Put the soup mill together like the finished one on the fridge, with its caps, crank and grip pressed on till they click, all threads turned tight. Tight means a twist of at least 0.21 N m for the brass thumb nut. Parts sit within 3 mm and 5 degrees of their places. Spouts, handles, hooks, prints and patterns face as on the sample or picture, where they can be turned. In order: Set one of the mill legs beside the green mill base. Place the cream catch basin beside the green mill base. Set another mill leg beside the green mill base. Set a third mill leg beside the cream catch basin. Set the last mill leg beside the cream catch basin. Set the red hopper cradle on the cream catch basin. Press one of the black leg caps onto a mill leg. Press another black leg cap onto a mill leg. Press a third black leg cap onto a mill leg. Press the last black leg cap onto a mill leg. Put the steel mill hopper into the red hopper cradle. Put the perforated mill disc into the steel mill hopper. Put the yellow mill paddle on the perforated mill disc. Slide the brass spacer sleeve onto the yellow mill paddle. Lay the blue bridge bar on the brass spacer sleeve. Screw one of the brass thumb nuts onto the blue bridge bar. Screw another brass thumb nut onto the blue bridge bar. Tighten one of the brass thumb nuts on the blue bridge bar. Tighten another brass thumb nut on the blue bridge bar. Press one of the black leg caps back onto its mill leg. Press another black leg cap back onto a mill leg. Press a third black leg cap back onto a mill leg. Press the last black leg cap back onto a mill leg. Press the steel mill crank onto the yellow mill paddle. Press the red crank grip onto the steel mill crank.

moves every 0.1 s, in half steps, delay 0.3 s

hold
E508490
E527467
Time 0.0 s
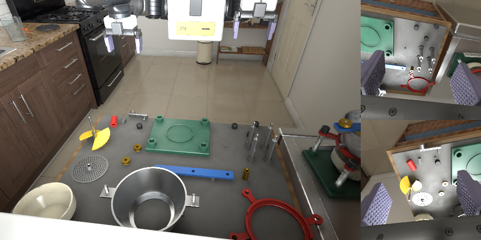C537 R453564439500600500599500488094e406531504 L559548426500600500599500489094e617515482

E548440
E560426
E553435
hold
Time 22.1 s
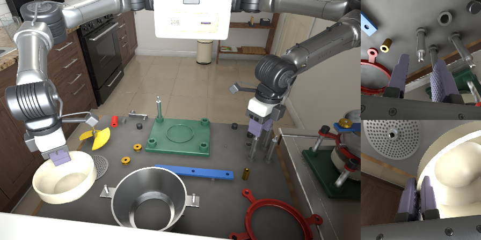C537 R428597345500600500560500420006e401533420 L561599371500600500578500562034e629526407

R578504572500470500500 Le498498498
R581516573500472498500
R580518572500474498500
R579524574502474498500
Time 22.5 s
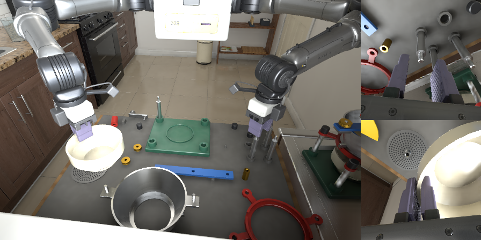C537 R444592359499600500578501437006e396528423 L561600371500600500578500562034e630527407

R581522573500474498500
R580522572500474498500
R578520572500474498500
R577520574500474500500
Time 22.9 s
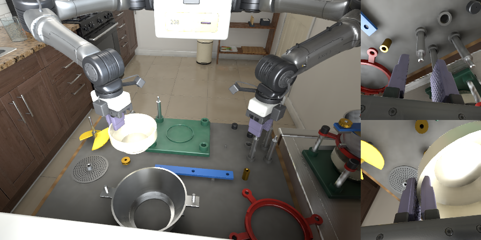C537 R461597375499600500589500454006e398530422 L561599371500600500578500562034e629526407

R576524572500474500500
R572532564500474498500
R561542556502474498500
R536542534502480498500
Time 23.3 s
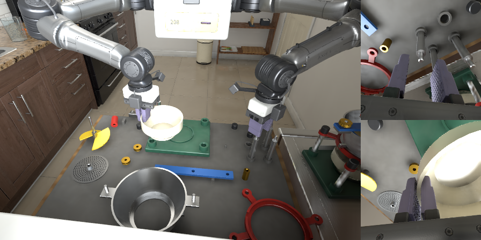C537 R478602391499600500596501473006e404533417 L561599371500600500578500562034e629526407

R516536514500488498500
R502518502500494498500
hold
R500498498
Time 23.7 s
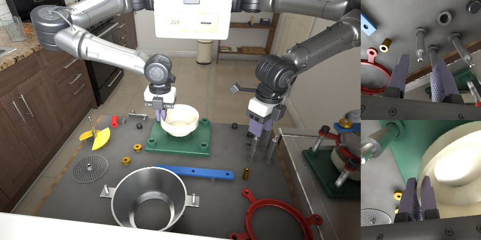C537 R487611399500600500599500487006e411540414 L561599371500600500578500562034e629526407

hold
L500502500
R500504498498500498500 L500518500
R500512498 L500534500
R500514500 L500552502
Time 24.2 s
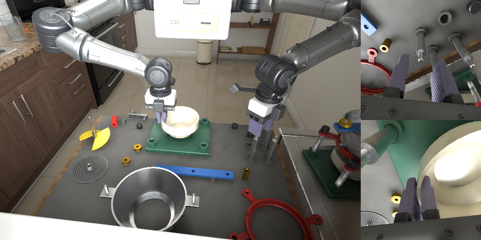C537 R487612399500600500599500489006e411540414 L561599371500600500578500562034e629526407

R502514500 L500558500
R502512500 L500550500
R500510500 L498532500
L500516500
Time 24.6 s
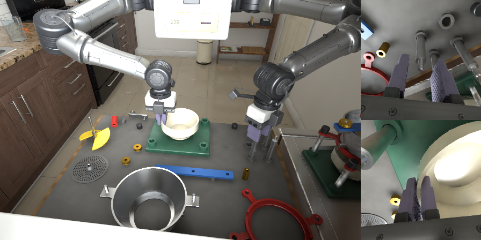C537 R487615399500600499599500488006e411542414 L561608371500600500578500562034e628532406

hold
hold
hold
R500502500498500500513 L500498498500500500466
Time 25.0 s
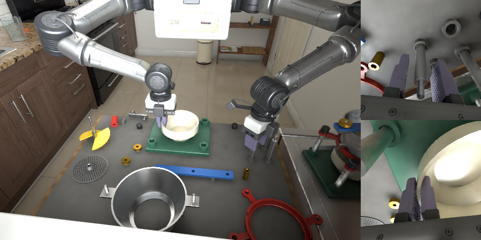C537 R487616399500600500599500489006e411543414 L561614371500600500578500562034e627534406

hold
R500502500500500500500 L500500500
hold
hold
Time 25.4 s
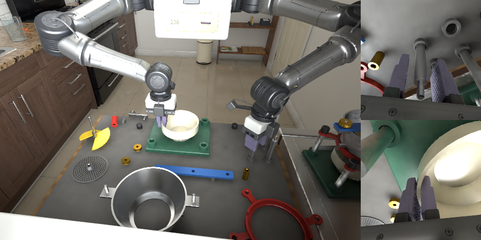C537 R487616399500600499599500489006e411543414 L561614371500600500578500562034e627534406

hold
hold
hold
hold
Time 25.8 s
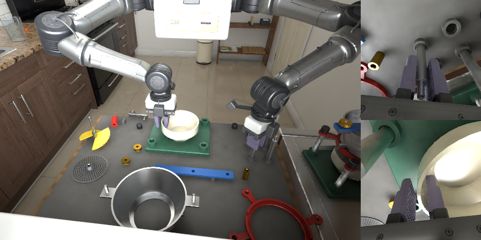C537 R487617399500600499599500489019e411543414 L561614371500600500578500562015e627534406

hold
R500486500 L500486500
R500470500 L498468500
R492444501 L492442499500508500500e500466498
R480428502 L480426502502516500500e495458494
R451432508 L450430506500520500500e478464482
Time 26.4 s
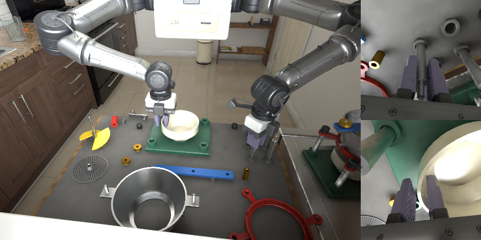C537 R487613399500600499599500489019e411541414 L561611371500600500578500562015e628533406

R423448517 L425446512500524500500
R406458521 L405464517500524500500
R404464521 L399478515500520500500
R406466521 L399484513500520500500e419490461
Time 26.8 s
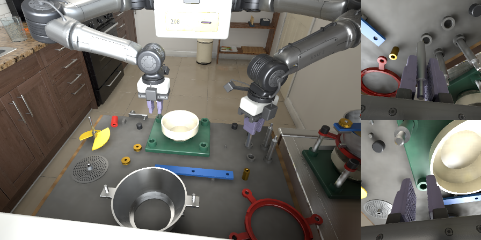C537 R477599401500600499599500489019e400532420 L551596372500600500587500550015e623525402

R406468521 L399484515500520500500
R408468520502500502500 L399484515500520500500
R413470518 L399484515500520502500
R437478513 L401484515500520502500e407496478
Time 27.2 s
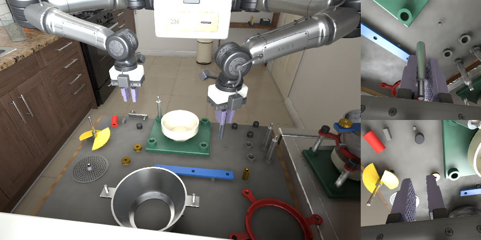C537 R456592406500600499599499489019e382527437 L529592376500600500593500536015e605523394

R461486508e478488541 L399484513500520500500e407488482
R482494504 L399484513500520500500
R494498501 L399488513500522500500
L403506515500524500500
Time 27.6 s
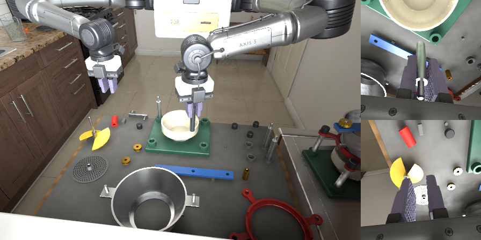C537 R442586409500600500599500489019e373524451 L507589379500600500598500521015e585522389

L409524514498526500500
L429550512498526502500e428532506
L453570507500524502500e451540508
L478564502500518500500
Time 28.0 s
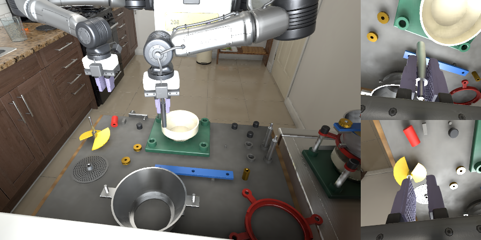C537 R441586409500600500599500489019e373523452 L485590382501600500600499503015e564525388

L494544501500510500500
L502522498
hold
L502500500
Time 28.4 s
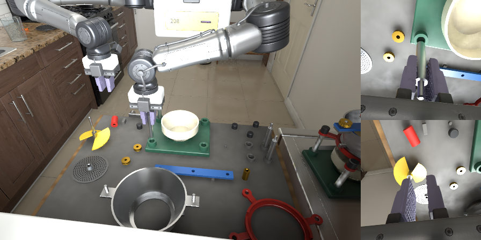C537 R441586409500600500599500489019e373523451 L478602383500600500599500489015e557533390

hold
hold
hold
L500506498
L500512498498500498500
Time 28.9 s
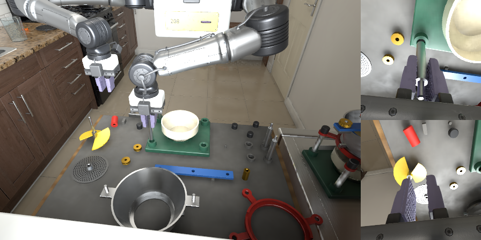C537 R441586409500600500599500489019e373523451 L479603383500600500599500489015e557533390

L500516500
L500514500
L500516500
L500516500
L500516500
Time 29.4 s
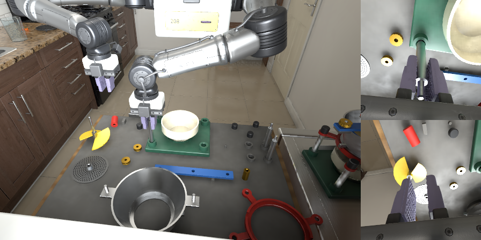C537 R441586409500600500599500489019e373523451 L479606383501600499599499489015e556535390

L500514500
hold
hold
L500502500500500500513
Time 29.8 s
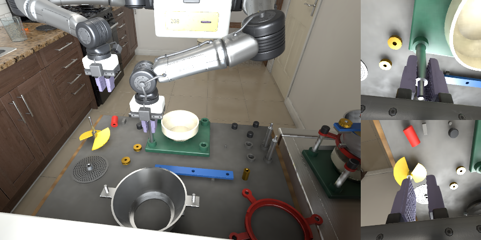C537 R441586409500600500599500489019e373523451 L479609383501600500599499489015e556537390

hold
hold
hold
hold
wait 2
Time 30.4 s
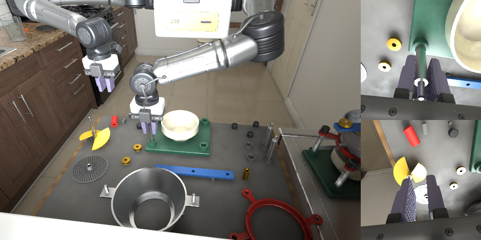C537 R441586409500600500599500489019e373523451 L479610383501600500599499489027e556538390

hold
L500486500
L500468500500500500506
L500442498e509460495
L506424499e515448494
Re498502502 L532424500e539450492
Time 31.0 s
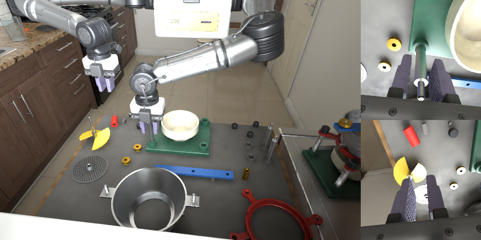C537 R441586409500600500599500489019e373523451 L479608383501600499599499489028e556536390

L561442501e563460491
Re500502500 L587470502e586476494
L599490501e596484497
Re500502502 L605504500e599494501
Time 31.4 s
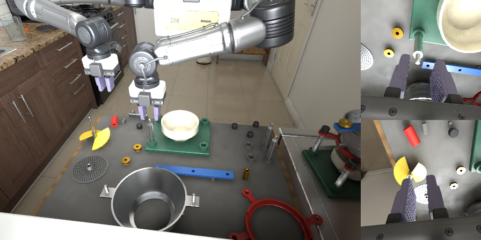C537 R441587409500600500599500489019e373523452 L483593383500600499599500489034e564526388

L605504500e600490509
R500502500 L607506502e604494517
L605500502e599494521
L603504503e600498527
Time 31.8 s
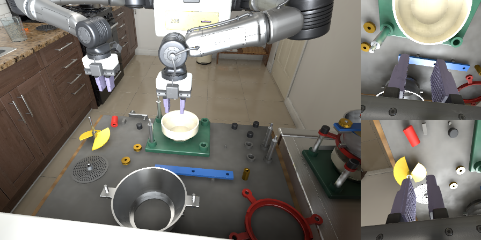C537 R441586409500600500599500489019e373523452 L505591383500600499599500489034e586523389

L603502501e596496534
L603506501e595498540
L605502502e594498546
L603500501e592500552
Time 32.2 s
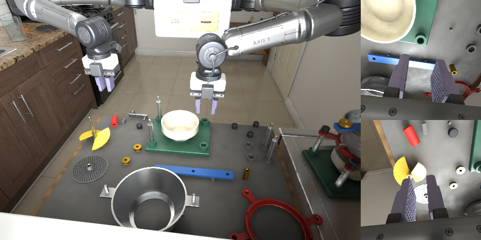C537 R441586409500600500599500489019e373523451 L528591384500600499599500489034e608522395

L603502501e587498557
L603504503e586502563
L603504501500500500500e578500566
L595516501
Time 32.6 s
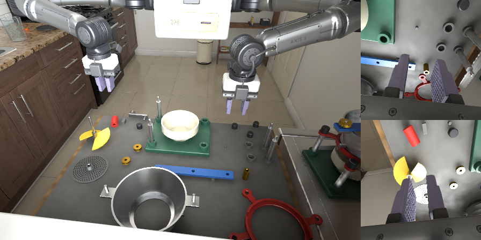C537 R441586409500600500599500489019e373524452 L551592384500600499599500489034e628522406

L579528501
L548536501
L518532500
L504520498
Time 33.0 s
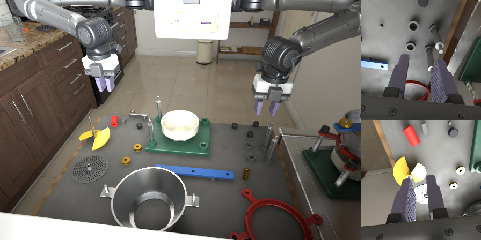C537 R441586409500600500599500489019e373523452 L572594384500600500599500489034e643524420

L500506498500500500500
L500500500
hold
L500502500
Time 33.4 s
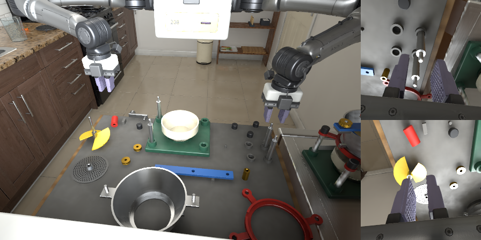C537 R441586409500600500599500489019e373523452 L577600384500600500599500489034e644526421

L500516500
L500534500
L498550502
L498558502e489518487
